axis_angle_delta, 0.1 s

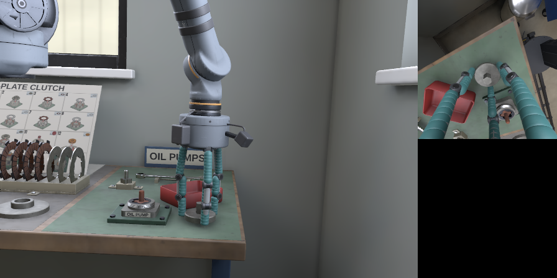R 466 -352 878, 0 1 -100, -97 -26 0, 62. Base. Camera -308 -371 1129, 99 1 -13, 1 -100 4

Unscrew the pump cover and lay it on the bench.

position: 0.0 0.1 -0.3; rotation: 0.90 0.44 0.01 0.1; gripper: 7.4
base: 0.0 0.0 0.0
